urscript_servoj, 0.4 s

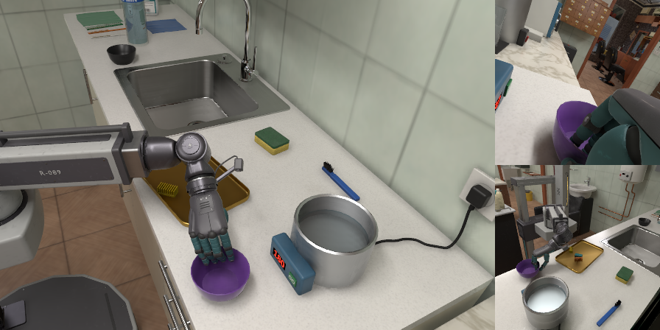R joints 27 97 18 127 78 -88, 492 -398 35, 15 -36 -92, -38 -88 28, 2, tips 16 37 121, 21 57 121, 4 51 122, -12 52 120, -27 68 107. Torso joints 535. Camera 268 -860 676, 38 69 -62, 89 -45 5
servoj([0.4687, 1.6888, 0.018, 2.2236, 1.3645, -1.5321])
rq_move(249)
set_thumb([0.016, 0.037, 0.121])
set_index([0.021, 0.057, 0.121])
set_middle([0.004, 0.051, 0.122])
set_ring([-0.012, 0.052, 0.120])
set_little([-0.027, 0.068, 0.107])
set_torso([0.535])

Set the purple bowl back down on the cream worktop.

servoj([0.4674, 1.6908, 0.018, 2.2232, 1.3661, -1.5323])
rq_move(214)
set_thumb([0.015, 0.032, 0.121])
set_index([0.021, 0.064, 0.123])
set_middle([0.004, 0.063, 0.123])
set_ring([-0.012, 0.064, 0.120])
set_little([-0.027, 0.072, 0.107])
